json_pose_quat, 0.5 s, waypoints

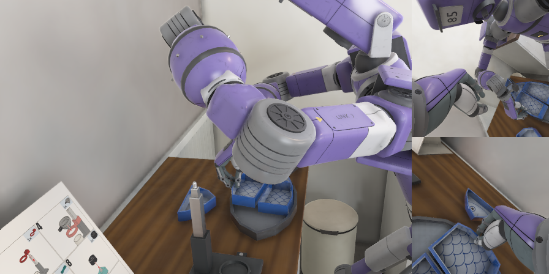R 442 -7 856, -20 -2 -98, 97 14 -20, 0, tips 17 40 124, 22 55 125, 5 52 125, -13 48 121. L 441 94 1172, 25 -37 -90, 46 86 -22, 16, tips 15 -31 125, 21 -63 125, 4 -62 125, -13 -63 121. Base. Camera 206 916 1417, 29 -87 -39, -96 -28 -8
{"right": {"position": [0.442, -0.007, 0.856], "rotation": [0.069, -0.650, -0.753, 0.072], "gripper": 0.000, "thumb": [0.017, 0.040, 0.124], "index": [0.022, 0.055, 0.125], "middle": [0.005, 0.052, 0.125], "ring": [-0.013, 0.048, 0.121]}, "left": {"position": [0.441, 0.094, 1.172], "rotation": [0.165, 0.214, 0.950, -0.155], "gripper": 0.016, "thumb": [0.015, -0.031, 0.125], "index": [0.021, -0.063, 0.125], "middle": [0.004, -0.062, 0.125], "ring": [-0.013, -0.063, 0.121]}, "base": [0.000, 0.000, 0.000]}

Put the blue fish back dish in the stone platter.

{"right": {"position": [0.438, -0.008, 0.844], "rotation": [0.070, -0.650, -0.753, 0.073], "thumb": [0.019, 0.075, 0.105], "index": [0.019, 0.035, 0.116], "middle": [0.005, 0.042, 0.120], "ring": [-0.012, 0.046, 0.119]}, "left": {"position": [0.441, 0.094, 1.173], "gripper": 0.017, "thumb": [0.015, -0.032, 0.125], "middle": [0.005, -0.063, 0.125], "ring": [-0.013, -0.062, 0.121]}, "base": [-0.001, 0.000, 0.000]}
